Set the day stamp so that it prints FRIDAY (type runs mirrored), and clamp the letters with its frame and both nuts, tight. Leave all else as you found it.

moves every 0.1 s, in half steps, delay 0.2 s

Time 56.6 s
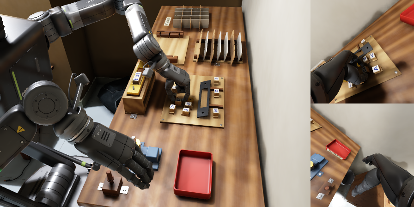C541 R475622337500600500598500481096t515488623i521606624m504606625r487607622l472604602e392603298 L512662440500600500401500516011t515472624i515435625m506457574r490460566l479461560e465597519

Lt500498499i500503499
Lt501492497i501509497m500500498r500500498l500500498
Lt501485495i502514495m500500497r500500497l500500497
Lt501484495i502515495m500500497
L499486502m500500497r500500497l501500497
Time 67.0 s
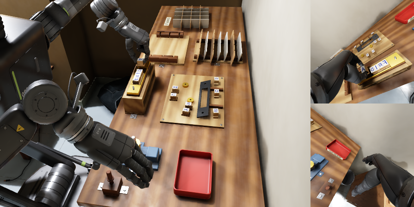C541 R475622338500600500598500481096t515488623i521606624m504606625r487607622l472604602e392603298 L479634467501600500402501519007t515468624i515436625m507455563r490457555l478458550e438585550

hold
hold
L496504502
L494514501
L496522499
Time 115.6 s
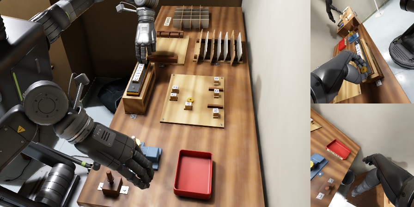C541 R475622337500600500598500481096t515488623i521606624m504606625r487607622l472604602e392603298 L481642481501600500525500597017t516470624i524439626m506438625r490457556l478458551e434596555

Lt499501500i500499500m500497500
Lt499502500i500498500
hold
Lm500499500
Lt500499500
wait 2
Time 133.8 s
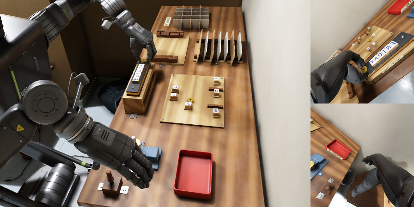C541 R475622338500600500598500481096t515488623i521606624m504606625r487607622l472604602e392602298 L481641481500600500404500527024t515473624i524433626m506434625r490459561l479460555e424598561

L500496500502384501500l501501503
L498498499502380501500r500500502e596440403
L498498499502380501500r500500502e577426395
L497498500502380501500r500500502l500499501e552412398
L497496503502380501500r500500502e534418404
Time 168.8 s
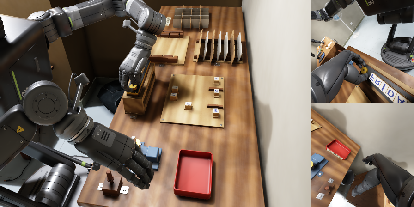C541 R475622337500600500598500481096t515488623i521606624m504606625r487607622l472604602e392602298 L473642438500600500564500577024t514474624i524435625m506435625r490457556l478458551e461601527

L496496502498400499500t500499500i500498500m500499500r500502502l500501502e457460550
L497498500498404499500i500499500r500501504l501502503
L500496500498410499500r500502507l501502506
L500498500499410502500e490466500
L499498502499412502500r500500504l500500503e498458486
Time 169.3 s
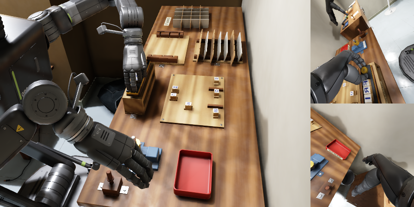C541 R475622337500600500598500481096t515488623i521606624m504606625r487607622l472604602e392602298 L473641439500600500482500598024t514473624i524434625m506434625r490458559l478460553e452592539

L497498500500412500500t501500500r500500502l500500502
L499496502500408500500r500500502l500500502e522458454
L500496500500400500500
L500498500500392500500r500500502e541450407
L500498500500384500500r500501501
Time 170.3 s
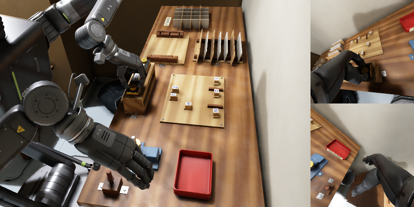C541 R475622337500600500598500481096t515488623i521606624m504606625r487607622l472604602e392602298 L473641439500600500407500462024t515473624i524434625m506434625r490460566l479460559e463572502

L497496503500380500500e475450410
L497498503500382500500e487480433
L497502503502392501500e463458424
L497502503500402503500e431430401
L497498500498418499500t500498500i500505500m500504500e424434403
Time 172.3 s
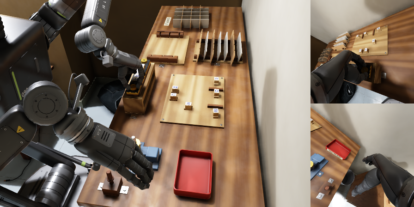C541 R475622337500600500598500481096t515488623i521606624m504606625r487607622l472604602e392602298 L473642439500600500405499470017t516470624i524439625m506438625r490460559l479460554e454558502

L497498500498608499500i499507498r500499498
L499498502498596499500e473542581
L499498502498586499500
L497498500500578500500i499506498r499498499
L497498500500576500500e502550532
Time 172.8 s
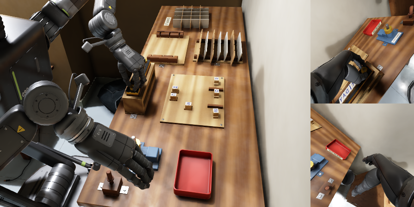C541 R475622337500600500598500481096t515488623i521606624m504606625r487607622l472604602e392602298 L473642438500600500426500567017t515470624i524439625m506438625r490458556l478459551e448570532

L499498502498576499500e515578530
L499498502498576499500e524594524
L499498502500582500500e534602502
L497498500500592500500e543604481
L497500500500600500500e546586465
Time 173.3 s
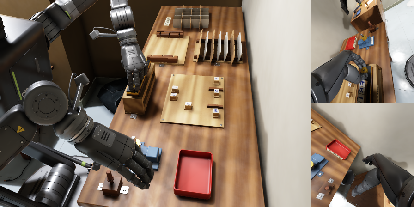C541 R475622338500600500598500481096t515488623i521606624m504606625r487607622l472604602e392602298 L473642438500600500482500598017t515470624i524440625m506438625r490457556l478458551e452588537

L499500502498612499500
L497496500498604499500t500492498i499503499m500504498
L497498500500562500500t500499500i500501500m500501500
L497498500t500501500i500499500m500499500
L497498500501504498500t499501500i500498500m500498500
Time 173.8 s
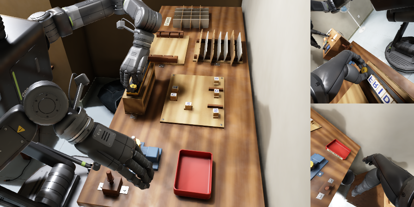C541 R475622337500600500598500481096t515488623i521606624m504606625r487607622l472604602e392603298 L473642439500600500558501582017t515471624i524439625m506438625r490457556l478458551e461601528

Lt499501500i500498500m500497500
L499498502t500501500i500498500
hold
L499498502500496500500t500501499i500499500
L499498502500460500500e482490529
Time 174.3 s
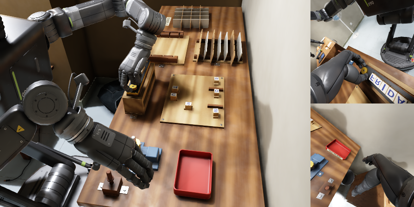C541 R475622337500600500598500481096t515488623i521606624m504606625r487607622l472604602e392603298 L473642438500600500566500575023t515474625i524437625m506435625r490457556l478458551e463602525

L500500503501414498500
L497498503498394499500t500499500i500499500m500499500r500501501l500501501e450468568
L497498503498398499500i500498500r500501502l500501503
L499496502498406499500e465456534
L498498499500410500500r500503503l501501504
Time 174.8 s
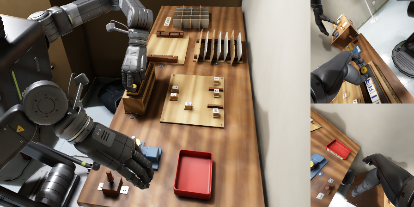C541 R475622338500600500598500481096t515488623i521606624m504606625r487607622l472604602e392602298 L473642439500600501508499600024t515474624i524435625m506434625r490458557l478459552e455596536

L498498499499412502500r500501505l501501504
L497498500497412500500r500501504l501501504e498466490
L499496502498412499500r500500503
L499496502500410500500r500500502l500500502e521462458
L500498500500406500500r500500502
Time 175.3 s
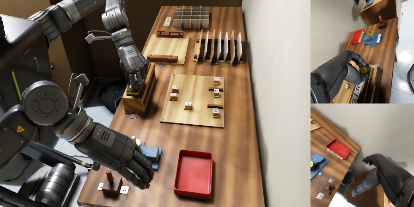C541 R475622337500600500598500481096t515488623i521606624m504606625r487607622l472604602e392602298 L473642439500600500442500582024t515473624i524434625m506434625r490460562l479461558e452589538

L500498500500396500500r500500502e540452412
L500498500500386500500r500500502
L500498500500380500500r500500502
L497500500502376501500e536466370
L497498500502376501500e512444371
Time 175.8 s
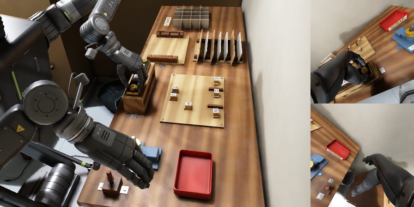C541 R475622337500600500598500481096t515488623i521606624m504606625r487607622l472604602e392602298 L473642439500600499400500496024t515473624i524434625m506434625r490460565l478461559e461577515

L496498502502374501500e487422376
L496498505502372501500e470420384
L497498503500378500500e476450409
L497500503500396500500
L497502503502414501500e488484452
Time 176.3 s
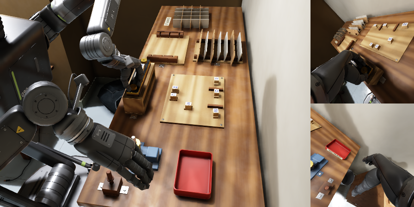C541 R475622337500600500598500481096t515488623i521606624m504606625r487607622l472604602e392602298 L473642438500600500456500410024t515473624i524434625m507435625r490460566l478461559e459561486

L497504503500426503500t500498500i500502500m500502500e457450435
L496502502497442500500t500496500i500505500m500504500e444440432
L497500500498460499500e456458446
L499500502498480499500t500501500i500505500m500505500
L500500503499500502500t500496499i499502499m500502499
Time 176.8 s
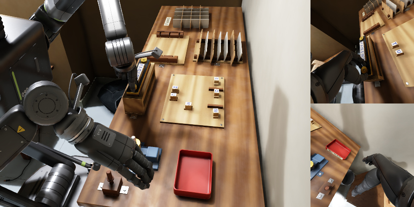C541 R475622337500600500598500481096t515488623i521606624m504606625r487607622l472604602e392602298 L473642439500600500512500401020t515472624i524437625m507437625r490460566l478461559e452554474

L500500503499542502500t501485496i498506498m499506497r500500498l501500499e516512525
L499500502500582500500t503474491i498509496m499509495r500500497l501500497e521514548
L499500502498608499500t503472490i498511496m499510495e523516564
L499500502498616499500i498512496m500511495r500500497e522520572
L500500503497616500500t500475491i498513496m500510496r500500497l501499498e519522582
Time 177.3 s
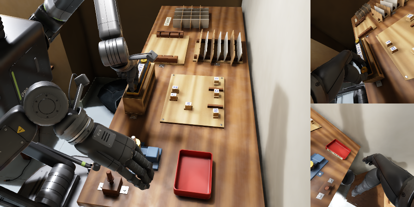C541 R475622337500600500598500481096t515488623i521606624m504606625r487607622l472604602e392602298 L473642439500600500472500404015t517469624i524438625m505440624r490460563l479461557e453554479

L502500501497616500500i498514495l501499498
L500500500497620500500r500500497l500500498
L498500499498618499500l500500498
L498500499498620499500r500499497l500500498e487528618
L497500500500618500500
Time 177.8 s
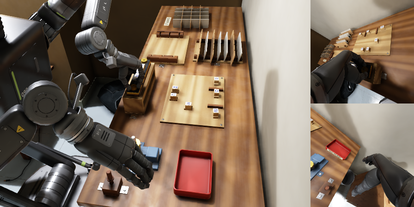C541 R475622337500600500598500481096t515488623i521606624m504606625r487607622l472604602e392602298 L473642439500600500407500462015t516469624i524438625m505439625r490460560l479460554e455556496

L497500500500614500500t500476491r500499498l500499498e476546625
L497500500497610500500
L497500500497600500500e472544585
L497500500498588499500i498512496m501512495r500499499l500499499
L497500500498580499500
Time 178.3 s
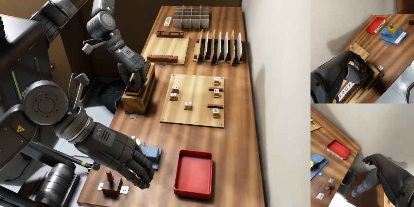C541 R475622338500600500598500481096t515488623i521606624m504606625r487607622l472604602e392602298 L473642439499600500422499562015t515469624i524439625m505439625r490459557l478459551e449568529

L498500499498578499500e505562538
L498500499498576499500r499498499e519586531
L497500500500576500500e526596521
L497500500499582502500e532594502
L497500500499592502500e538588485
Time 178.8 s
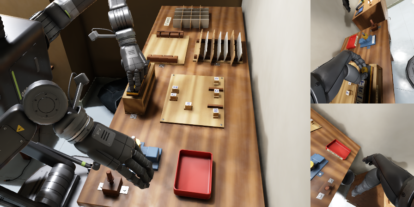C541 R475622338500600500598500481096t515488623i521606624m504606625r487607622l472604602e392602298 L473642439500600500471500596015t515469624i524439625m507439625r490457556l478458551e449579536

L496500502499600502500
L494500501500610500500
L494500501499600502500t500484495i498507498m499507497
L494500501499562502500t500497500i500501500m500501500
Lt499501500i500499500m500499500
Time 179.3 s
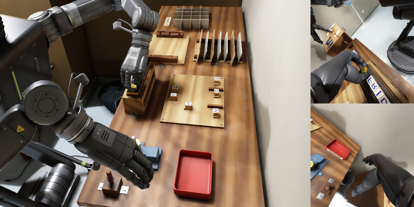C541 R475622337500600500598500481096t515488623i521606624m504606625r487607622l472604602e392602298 L473642438500600500558500582016t516470624i524439625m507439625r490457556l478458551e461598528

L496500502t499501500i500499500m501498500
Lt499501500i500498500m500498500
Lt499502500i500497500m500497500
hold
Li500499500m500499500
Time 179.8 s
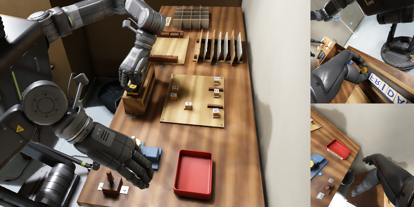C541 R475622337500600500598500481096t515488623i521606624m504606625r487607622l472604602e392602298 L473642438500600500565500576021t515472625i524436625m507436625r490457556l478458551e462599525

L497486503500492500500t499503499i500499500m500499500e495488506
L498470506500480500500e489478514
L501466518500448500500i500499500m500498500r500501501l500500501e467476548
L504478534500416500500t500499500i500499500r500502504l500502504e445480574
L506490543500396500500i500499500l500501503e432484584
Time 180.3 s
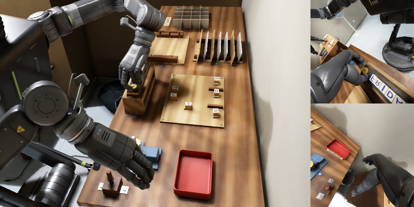C541 R475622337500600500598500481096t515488623i521606624m504606625r487607622l472604602e392602298 L473638439500600500552500585026t515475624i524434625m507434625r490457556l478458551e459596529

L505494545500390500500i500499500r500502506l501501504e430478574
L506496541500394500500t500499501r500500504
L505496538498398499500r500500503l501502504
L505498538500398500500r500500502
L504498539500398500500r500500502l501501503
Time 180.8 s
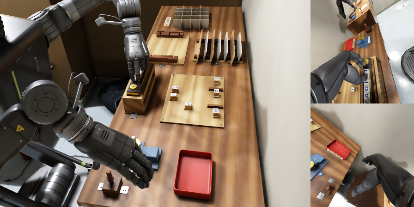C541 R475622338500600500598500481096t515488623i521606624m504606625r487607622l472604602e392602298 L475637449500600501474500596026t515474624i524433625m507433625r490459562l478460556e446592545

L507498539500396500500r500500502l500500502
L506498541500390500500r500500502e508470486
L507498542500390500500l500500501e522462469
L507496542500390500500e534460455
L507498542502388501500e544460443
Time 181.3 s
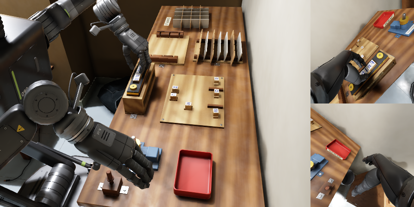C541 R475622338500600500598500481096t515488623i521606624m504606625r487607622l472604602e392602298 L477637460500600499404500530026t515474625i524433625m507432625r490459566l478461559e442586547

L507498542503390500500e546464437
L507498542503390500500e543466434
L506500541502390501500e527446435
L505498542502390501500e512428435
L505498545503390503500e505434440
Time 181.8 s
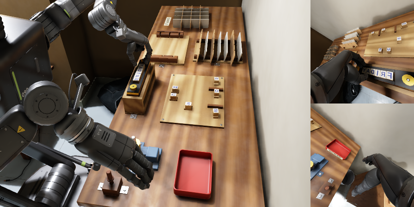C541 R475622337500600500598500481096t515488623i521606624m504606625r487607622l472604602e392602298 L479637470500600499421499439026t515474625i524433625m507432625r490459566l478461560e451576533

L505502542502390501500e508458452
L506508541502392501500e509474461
L505516532500414500500e510492475
L503520518500454500500
L499520507
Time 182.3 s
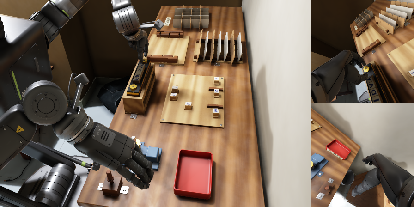C541 R475622337500600500598500481096t515488623i521606624m504606625r487607622l472604602e392602298 L481639480500600500499500400026t515474625i524433625m507432625r490459566l478461560e452566522

L497512503
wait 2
L499500502
Lt501499499
L499500502
L499500502
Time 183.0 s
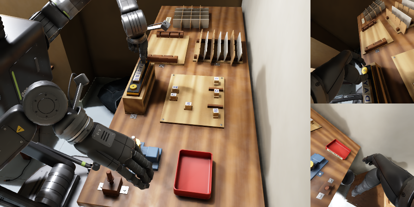C541 R475622337500600500598500481096t515488623i521606624m504606625r487607622l472604602e392602298 L481642481500600500505500400026t515474624i524433625m507432625r490459566l478461560e453567522

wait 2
L499502502t500501500i500505500m500505500
L497504500
Li500505500m500505500
Li499505500m500505500
Li500505500m500505500
Li500501500m500505500
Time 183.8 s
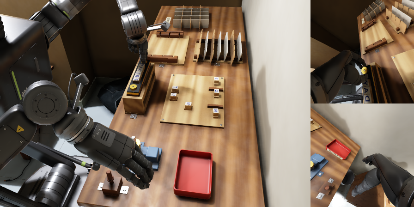C541 R475622337500600500598500481096t515488623i521606624m504606625r487607622l472604602e392602298 L481642481500600500505500400021t515475624i524438625m507438625r490459566l478461560e453568522

Li500502499m499500500
Lt501486497i498507497m499505498r500500499l500500499
Lt503473492i497514495m499510495r500500497l501500497
L497502500500506500500t504465486i496519492m499515492
L499502502500518500500i496520492r500500497l501499497
L499502502500532500500t504467486i496522491m499516492r500500497l501499497
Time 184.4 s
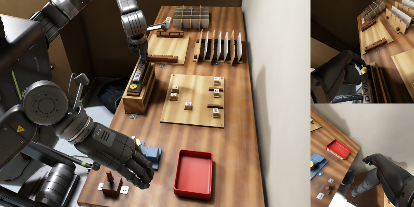C541 R475622337500600500598500481096t515488623i521606624m504606625r487607622l472604602e392602298 L481642481500600500505500400016t515472624i524439626m506442625r490459564l479461558e453568522

L499502502500548500500i497523491
L499502502499556502500r500500497l500500498
L499502502499560502500l500500498e481502531
L500502500498560499500t499467486i497525489m502511494r500499497l500500498
L501502498498562499500
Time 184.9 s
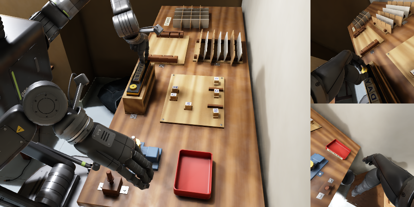C541 R475622337500600500598500481096t515488623i521606624m504606625r487607622l472604602e392602298 L481642481500600500471500404014t519471624i522438626m504446623r490459560l479460554e450568527

L503504497497564500500t495467486i496524490m501507496r500499498l500499498
L508504493496564499500t502468486i492525490m499504498r500499498e470516547
L507502488497564500500t507477489e470526550
L503502487497566500500e468546559
L503502487497566500500e467556560
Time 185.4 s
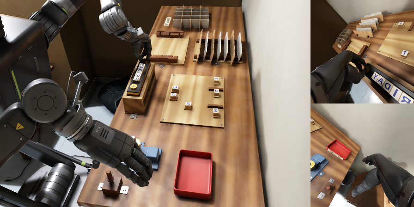C541 R475622338500600500598500481096t515488623i521606624m504606625r487607622l472604602e392602298 L480642483500600501428501431002t510461621i523436627m505452620r490458557l478459551e443571538

L503502484497566500500e464556558
L502502481497566500500e460560555
L500502477494566501500t505482491i500525490r499499499l500499500e454554550
L497502475494566501500t502489495i499526490m501508496e453548542
L494500469494568501500t501494498m500505498
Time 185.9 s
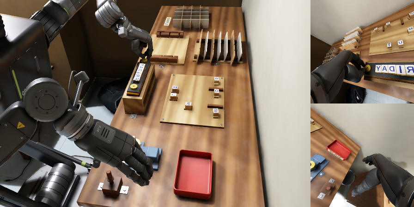C541 R475622339500600500598500481096t515488623i521606624m504606625r487607622l472604602e392602298 L481642484500600502405501470000t516449616i520438626m504452620r490458556l478459551e436582550

L492500465494570501500
L489500463493570502500t501491496i498525490m500502500
L498496490500494500500 B500500500
Lt502488494i498524490m500503500
L494496485501480498500t501487492i496523490m499504499
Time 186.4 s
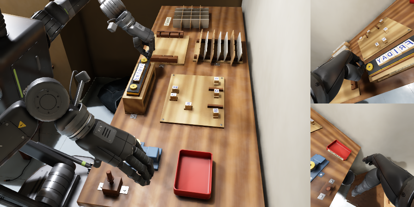C541 R475622339500600500598500481096t515488623i521606624m504606625r487607622l472604602e391603298 L483642487501600503402500522000t517448616i521443626m505459617r489457556l478458551e425593559

Li495521491
Lt501486491i496521491m499503498
L493498484i495520492
L493496487t500486491
L495496491t501486490m499502499
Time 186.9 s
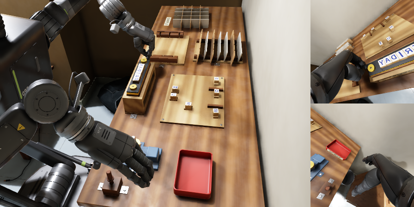C541 R475622338500600500598500481096t515488623i521606624m504606625r487607622l472604602e392602298 L483642487501600505400501505000t518449617i523445626m505461618r489457556l478458551e427592558

L496496492t500486490i496519492
L495498493m499501499
L495498493t500486490i495517493
Lt500487491i494514494m499500499
L493496492t500488491
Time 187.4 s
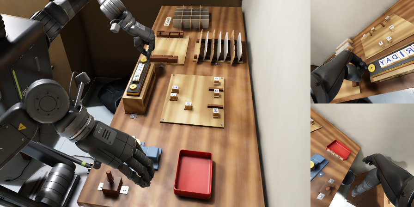C541 R476622338500600500598500481096t515488623i521606624m504606625r487607622l472604602e392602298 L484642488501600504400501505000t518449616i527448626m505462618r489457556l478458551e426593559

L495496496497502500500t501490493i497513495m500498500
L493494492493502502500t499501499i497504499m500490503r500501502l500501501
L493492492490502502500t498518505i500488503m500476507r501503505l501502505
Lt497525506i500480504m500470509r500501507l501503506
L498492493i502479503r500501505l501502507
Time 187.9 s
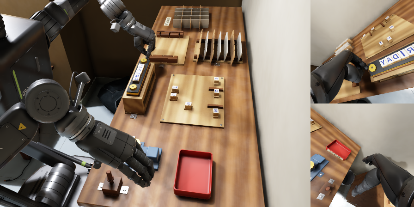C541 R476622338500600500598500481096t515488623i521606624m504606625r487607622l472604602e392602298 L484642488501600503400500505000t517451615i527450626m505461616r489457556l478458551e425594560

L500494497t498515504m500487503
L500492500t500506502i499494499m500496501r500500502
L499486502t500502501i499499498m501499500r500500502
L497482500t501499501i499500498m501501500r500500502
L497486500t500498501r500500502
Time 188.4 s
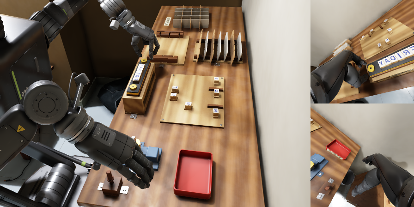C541 R475622338500600500598500481096t515488623i521606624m504606625r487607622l472604602e392602298 L483641487500600500400500506031t514477623i526431629m505430625r490459564l479461559e424594560

Li499500498m500501500
Lt500498501m500501500
Li499501499
hold
hold
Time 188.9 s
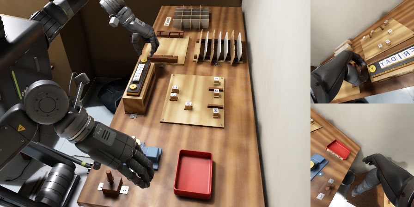C541 R475622338500600500598500481096t515488623i521606624m504606625r487607622l472604602e392602298 L483639487500600500400500506027t515475624i524432626m506432625r490459566l479461559e424594560

Lt500499500i500501499m501501500
hold
L498496499
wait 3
L493494489500464500500i500499500e532460477
L490494477499428502500e568426447
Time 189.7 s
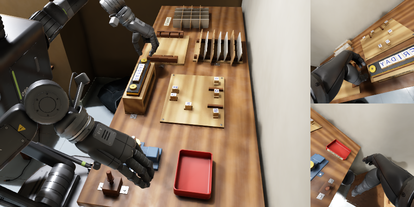C541 R475622338500600500598500481096t515488623i521606624m504606625r487607622l472604602e392602298 L483638487500600500400500506025t515474624i524433625m507433625r490459566l479461559e424593560

L488498467500412500500e591412419
L490508468500418500500e587428411
L494514479501448498500e559462440
L495516493500478500500e527492473
L496512502
